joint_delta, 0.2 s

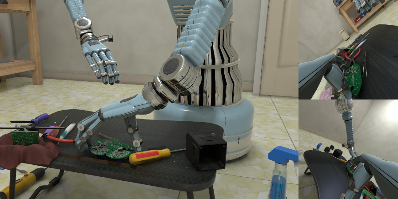R joints 68 76 -77 112 -19 3 85, 540 -75 396, -5 20 -98, 50 85 14, 108, tips 16 23 126, 25 155 127, 7 155 127, -11 156 122, -28 156 103. L joints 93 37 -130 31 39 44 55, 739 131 282, 2 -1 -100, -43 90 -2, 108, tips 16 -23 126, 24 -155 127, 6 -155 127, -11 -156 123, -28 -155 103. Torso joints 14. Camera 1192 593 561, -77 -59 -25, -61 79 0

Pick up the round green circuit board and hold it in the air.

R499500501499500501500500 L494489494472491519511500t500500500i500500500m500499500r500500500l500500500
